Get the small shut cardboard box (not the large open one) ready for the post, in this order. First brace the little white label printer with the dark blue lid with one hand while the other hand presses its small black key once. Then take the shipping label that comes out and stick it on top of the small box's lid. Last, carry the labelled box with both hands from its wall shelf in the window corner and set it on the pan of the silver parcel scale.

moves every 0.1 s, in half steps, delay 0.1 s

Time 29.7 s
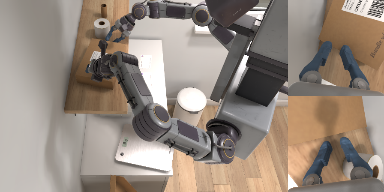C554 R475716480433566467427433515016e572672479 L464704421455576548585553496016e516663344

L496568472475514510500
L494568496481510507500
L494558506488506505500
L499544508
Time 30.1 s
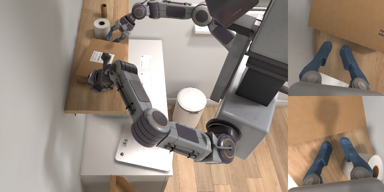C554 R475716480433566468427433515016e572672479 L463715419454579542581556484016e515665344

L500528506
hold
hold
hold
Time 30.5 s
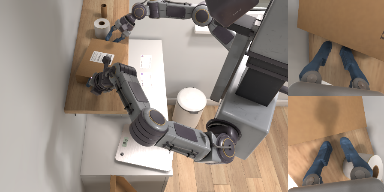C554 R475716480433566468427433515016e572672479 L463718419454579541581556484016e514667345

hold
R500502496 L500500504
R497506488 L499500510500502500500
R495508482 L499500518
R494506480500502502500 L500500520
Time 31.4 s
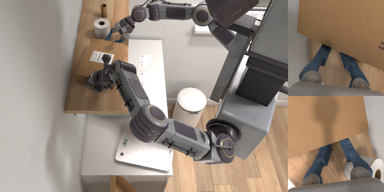C554 R475717478432566469428433516016e572671478 L463718422454579540581556483016e514667348

R497502482 L505500516
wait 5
R497492482 L505490516
R499482482 L507480515
R505466486 L513466519
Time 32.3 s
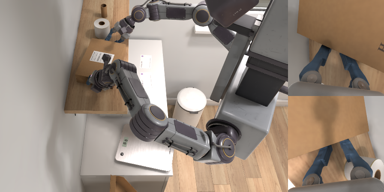C554 R475717478432567470427433516016e572670477 L463718422454579540581556483016e515666349

R517458489498498500500 L524456522504504500500
R544466497498500500500 L546462531504506500500
R571478505498502500500 L567476539502508500500
R589490509496504500500 L584486546502510500500
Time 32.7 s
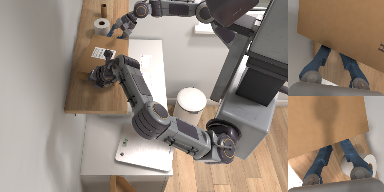C554 R479711479432567471428433516016e578663478 L467712423454579540581556482016e517663349

R599496513496504500500 L592494549502510500500
R601498512496504500500 L594494549504512500500
R601500512498504500500 L596496549504512500500
R601500510498504498500 L596496549504512500500
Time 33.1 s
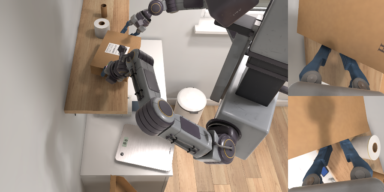C554 R496710484430566474429432520016e592653480 L481711429456579542580556478016e519660351

R601500512496504498500 L598496549504510500500
R601500512496504498500 L598496549504510500500
R599500513496504498500 L598498549504510500500
R599500511496504498500 L596498549504512500500
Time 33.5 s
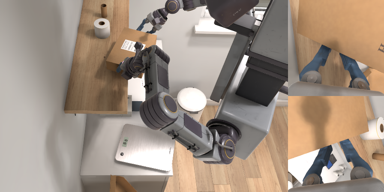C554 R513710489429566477430432523016e606647481 L496711434458579544579556475016e522657355

R599500513496504498500e577480488 L598496549504512500500
R599504513496504498500e547472462 L598496549504512500500
R597506511498504500500e509466437 L598500549504510498500
R593516507498504500500e489470437 L594514543504510498500
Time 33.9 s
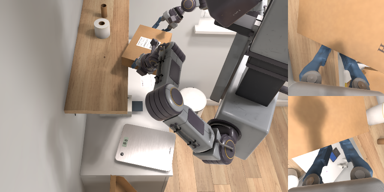C554 R530710494428566480431433526016e616643476 L510711440460579546578556471016e526654361

R584530500e481482455 L585530536504510500500
R559556487496500500500e461496483 L566556521
R532578475e436510501 L543576509
R511592465e419522516 L526588496
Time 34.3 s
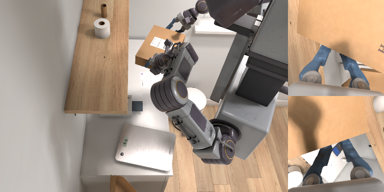C554 R544716496427566483432432528016e611641471 L522717443461580547577556468016e527655366

R501598462 L515594491
R497600458 L513596487
R495600458 L511598487
R495600454 L509596483e469552520
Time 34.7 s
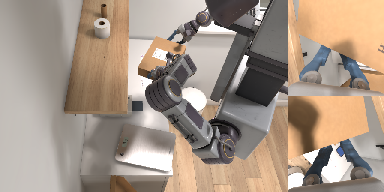C554 R545732492427566483432432528016e601647478 L523733440462579547576556468016e523661369

R494598450 L509594481
R492596446498496498500 L508594477504500498500
R490594445498494498500e455570548 L510592473504498498500
R487594441496492500500 L510590467504496498500
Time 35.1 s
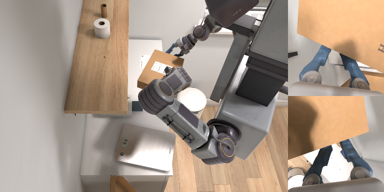C554 R545748487427567482432433528016e593657486 L523749434462580547577556468016e519670372

R485592439496490500500 L511588463506496500500
R483588435496490500500 L511586459506494500500
R483586433496490500500 L509586457504494500500
R483586429496490500500 L509584455504494500500
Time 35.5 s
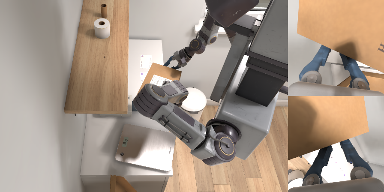C554 R543763480428567480430433525016e586670493 L524764426460579546578556471016e516679375

R483584429496490500500 L509584455504494498500
R482584427496490500500 L508582453504494498500
R482584427496490500500 L506582453504494500500
R482584427498490500500 L506582453504494500500
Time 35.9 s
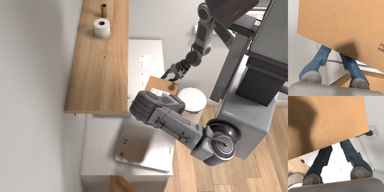C554 R541777471429567476429433522016e579685494 L524778417458579544579556474016e513690375

R484584427498490500500 L506584453504494500500
R484584427496490500500 L506584453504494498500
R484584427496490502500 L507584455502494498500
R482584427496490502500 L506582453502494500500
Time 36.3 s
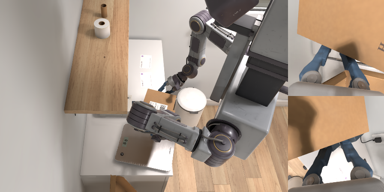C554 R539791462431567473428433519016e574700492 L524792407457579543580556478016e511701373

R482582427498490502500e471588458 L504582454502492500500
R482584427496490500500e474586454 L505582456
R483584431496492500500 L503582458504494500500
R481588435496492500500 L501584464504496500500
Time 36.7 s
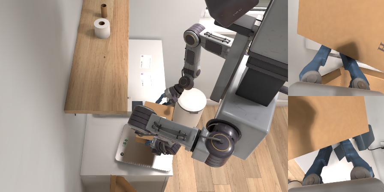C554 R537805453432567470428433516016e570714486 L525806397454579540581556481016e514710378

R481590441498492500500 L498588470504496500500
R480592451 L493592481
R479592461 L487592493
R480586471 L486586503
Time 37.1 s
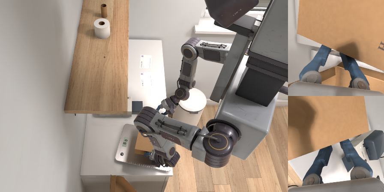C554 R534820447432567468427433513016e571728479 L524821391453579540581556484016e520722381

R482574477 L487574509
R486550479 L493550513
hold
hold
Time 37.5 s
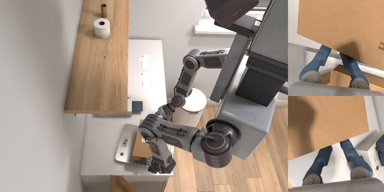C554 R532831446433567468427433513016e575737475 L522832390453579540581556484016e523730380

hold
R497500482 L501500514
hold
hold
R495516482 L499516514
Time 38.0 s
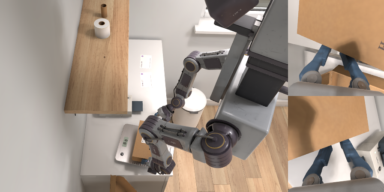C554 R532832446433567469427433513016e575737475 L521833389453579540581556484016e523730380

R493532483 L499532514
R494538480 L499536514
R496530480 L501530514e518524499
R497522482 L501522514e516518503
